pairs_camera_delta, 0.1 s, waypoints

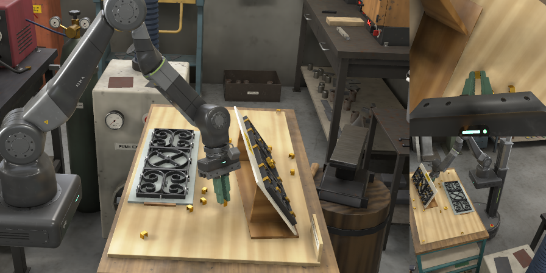R 51 169 1489, 13 96 24, -81 24 -53, 11. Base. Camera 858, 3 -90 -44

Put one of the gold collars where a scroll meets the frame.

position x=-29 y=-27 z=+9 rotation rx=+0.4 ry=-13.0 rz=-6.5 grip=-11 | base forward=+0 left=+0 turn_left=+0.0
